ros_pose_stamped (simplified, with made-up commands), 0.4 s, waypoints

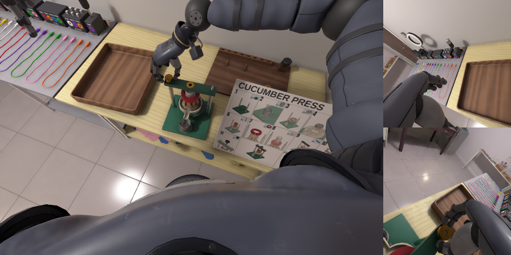R 509 -14 213, 0 0 -100, 10 99 0, 33, tips 15 23 125, 24 71 125, 6 71 126, -10 40 66, -22 39 60. L 552 269 431, 1 0 -100, -97 -26 -1, 96, tips 15 12 123, 21 -106 124, 4 -106 125, -13 -107 122, -28 -104 102. Base. Head -12 66. Camera 108 -13 654, 40 -8 -91, -21 -98 0
right_pose: {position: {x: 0.5087, y: -0.0139, z: 0.2127}, orientation: {x: 0.052, y: 0.999, z: -0.001, w: 0.002}}
right_gripper: {position: 0.0330}
right_thumb: {thumb_x: 0.0149, thumb_y: 0.0230, thumb_z: 0.1245}
right_index: {index_x: 0.0241, index_y: 0.0710, index_z: 0.1251}
right_middle: {middle_x: 0.0060, middle_y: 0.0710, middle_z: 0.1256}
right_ring: {ring_x: -0.0099, ring_y: 0.0397, ring_z: 0.0661}
right_little: {little_x: -0.0215, little_y: 0.0394, little_z: 0.0598}
left_pose: {position: {x: 0.5517, y: 0.2685, z: 0.4310}, orientation: {x: -0.794, y: 0.608, z: -0.002, w: 0.002}}
left_gripper: {position: 0.0960}
left_thumb: {thumb_x: 0.0151, thumb_y: 0.0120, thumb_z: 0.1231}
left_index: {index_x: 0.0211, index_y: -0.1057, index_z: 0.1242}
left_middle: {middle_x: 0.0040, middle_y: -0.1062, middle_z: 0.1253}
left_ring: {ring_x: -0.0125, ring_y: -0.1069, ring_z: 0.1215}
left_little: {little_x: -0.0281, little_y: -0.1044, little_z: 0.1022}
base: {forward: 0.0000, left: 0.0000, turn_left: 0.000}
head: {pan: -0.210, tilt: 1.153}

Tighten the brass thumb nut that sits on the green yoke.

right_pose: {position: {x: 0.5075, y: -0.0137, z: 0.2114}, orientation: {x: -0.332, y: 0.943, z: -0.003, w: 0.000}}
right_gripper: {position: 0.0254}
right_thumb: {thumb_x: 0.0149, thumb_y: 0.0275, thumb_z: 0.1245}
right_index: {index_x: 0.0241, index_y: 0.0650, index_z: 0.1260}
right_middle: {middle_x: 0.0060, middle_y: 0.0640, middle_z: 0.1256}
right_ring: {ring_x: -0.0099, ring_y: 0.0398, ring_z: 0.0655}
right_little: {little_x: -0.0214, little_y: 0.0391, little_z: 0.0593}
left_pose: {position: {x: 0.5518, y: 0.2692, z: 0.4301}, orientation: {x: -0.794, y: 0.608, z: -0.002, w: 0.001}}
